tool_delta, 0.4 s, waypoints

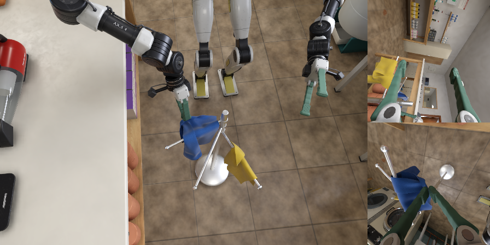R -24 994 465, 19 91 -37, -42 42 81, 1. L 422 884 456, -27 -3 -96, 4 -100 2, 124. Camera 1744, -3 91 40, 100 3 0

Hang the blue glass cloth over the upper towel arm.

R499502512500500500499 L500500500
